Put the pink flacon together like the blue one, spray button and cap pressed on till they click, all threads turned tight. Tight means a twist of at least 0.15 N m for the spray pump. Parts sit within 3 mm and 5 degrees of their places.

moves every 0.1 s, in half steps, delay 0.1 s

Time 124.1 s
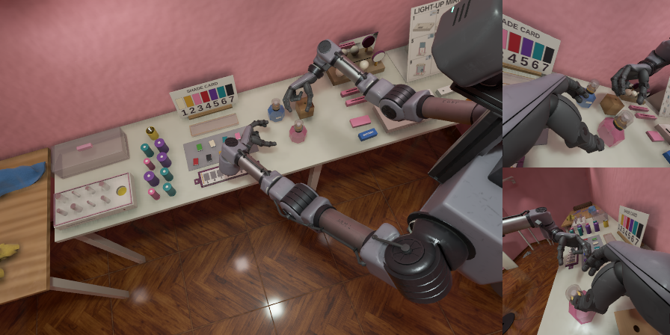C564 R525747441496563422400501507052t515513624i524580625m505580625r489540566l473538559e600710415 L495759418583547529533500406081t515501624i525405626m505406625r489460566l473462559e518710329

R503448540t500491500i501509500m500509500
R502462528
R501482513
hold
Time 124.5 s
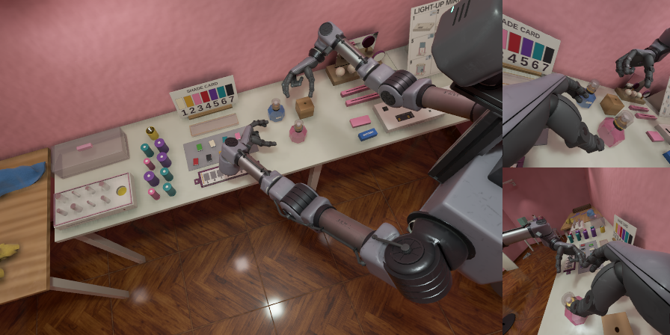C564 R525738448496563422400501507069t515505624i524589625m505589625r489540566l473538559e599703420 L495759418583547529533500406081t515501624i525405626m505406625r489460566l473462559e518710329

hold
hold
hold
hold
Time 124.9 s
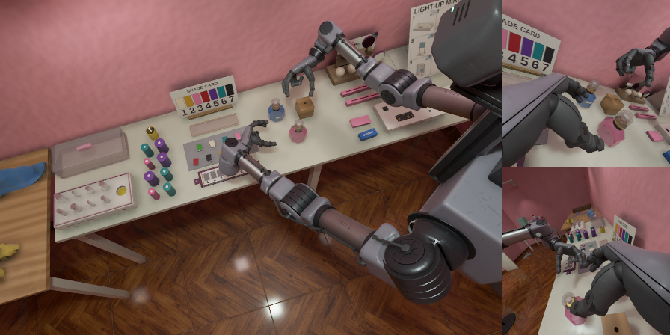C564 R525738448496563422400501506070t515504624i524589625m505589625r489540566l473538559e599703420 L495759418583547529533500406081t515501624i525405626m505406625r489460566l473462559e518710329

hold
hold
hold
hold
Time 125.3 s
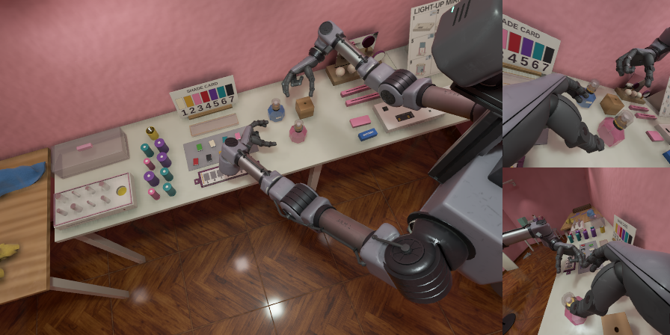C564 R525738448496563422400501506070t515504624i524589625m505589625r489540566l473538559e599703420 L495759418583547529533500406081t515501624i525405626m505406625r489460566l473462559e518710329

done
